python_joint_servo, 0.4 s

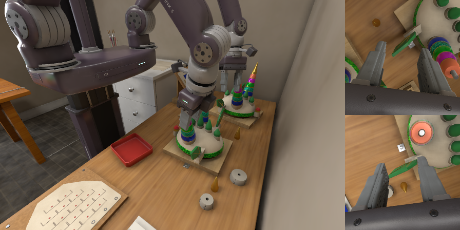R joints -14 32 41 70 18 51 10, 427 -41 992, -26 18 -95, 17 98 14, 43. L joints 16 37 15 103 38 27 85, 465 239 1003, 13 -25 -96, -71 -70 8, 47. Torso joints 827. Base. Camera 606 -400 1251, -48 71 -51, 84 54 -3
right.servo_j([-0.246, 0.555, 0.714, 1.224, 0.315, 0.890, 0.166])
right.gripper.move(0.043)
left.servo_j([0.276, 0.639, 0.270, 1.794, 0.669, 0.463, 1.482])
left.gripper.move(0.047)
torso.move(0.827)
base.move(0.000, 0.000, 0.000)

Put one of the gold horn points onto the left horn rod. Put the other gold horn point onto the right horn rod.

right.servo_j([-0.329, 0.592, 0.724, 1.173, 0.074, 0.778, -0.271])
right.gripper.move(0.047)
left.servo_j([0.162, 0.900, 0.109, 1.553, 0.098, 0.561, 2.114])
